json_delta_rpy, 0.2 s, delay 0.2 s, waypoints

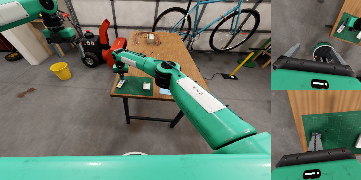R 730 102 39, -1 -1 -100, 0 -100 1, 4. L 609 332 314, 0 0 -100, 0 -100 0, 110. Camera 134 1 573, 66 -1 -75, -1 -100 0

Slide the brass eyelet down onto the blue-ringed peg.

{"right": {"position": {"x": 0.4, "y": 0.2, "z": -1.8}, "rotation": {"roll": 0.3, "pitch": -0.4, "yaw": 0.0}, "grip": 0.00}, "left": {"position": {"x": -0.1, "y": -0.7, "z": 0.1}, "rotation": {"roll": 0.0, "pitch": -0.1, "yaw": 0.0}}}
